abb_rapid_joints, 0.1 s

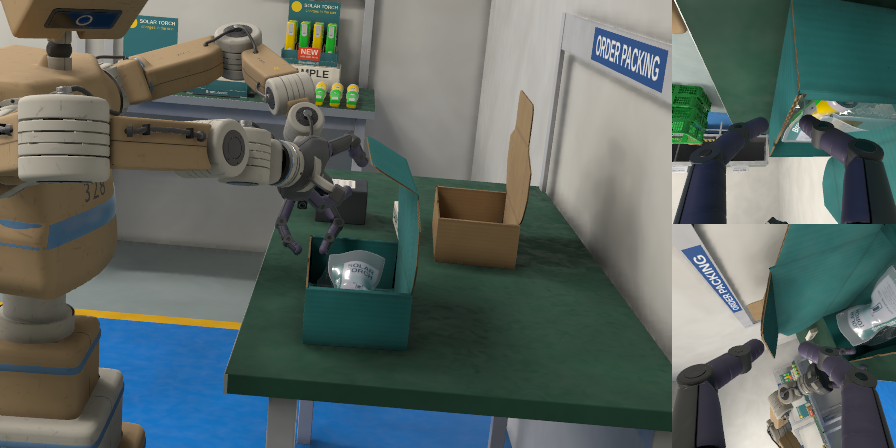R joints 129 63 -123 124 -5 -4 -59, 489 -145 1037, 60 76 -23, -39 2 -92, 32, tips 0 -27 145, 0 21 146. L joints 116 37 -116 107 -29 17 0, 440 77 866, 11 -66 -74, 98 17 0, 28, tips 0 23 146, 0 -22 146. Torso joints 352. Base. Camera 430 -1566 1347, 3 97 -26, 100 -1 8
T_ROB_R: MoveAbsJ [128.9,62.8,-122.8,124.5,-4.8,-3.5,-58.7], vmax, fine, tool0;
T_ROB_R: g_MoveTo 31.7;
T_ROB_R: Set_thumb [0.0,-26.9,145.3];
T_ROB_R: Set_index [0.0,21.4,146.2];
T_ROB_L: MoveAbsJ [116.0,36.6,-116.2,106.8,-29.3,17.3,-0.2], vmax, fine, tool0;
T_ROB_L: g_MoveTo 28.2;
T_ROB_L: Set_thumb [0.0,22.5,146.2];
T_ROB_L: Set_index [0.0,-22.3,146.3];
Set_torso [352.0];
Set_base [0.0,0.0,0.0];

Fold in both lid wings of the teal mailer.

T_ROB_R: MoveAbsJ [129.5,65.7,-122.3,121.3,-8.8,1.9,-44.9], vmax, fine, tool0;
T_ROB_R: g_MoveTo 28.6;
T_ROB_R: Set_thumb [0.0,-23.9,146.1];
T_ROB_R: Set_index [0.0,21.6,146.2];
T_ROB_L: MoveAbsJ [118.6,39.4,-115.9,107.2,-30.7,20.2,-0.7], vmax, fine, tool0;
T_ROB_L: g_MoveTo 28.4;
T_ROB_L: Set_thumb [0.0,23.1,146.0];
T_ROB_L: Set_index [0.0,-22.4,146.1];
Set_torso [353.2];
Set_base [-0.1,-0.1,0.0];
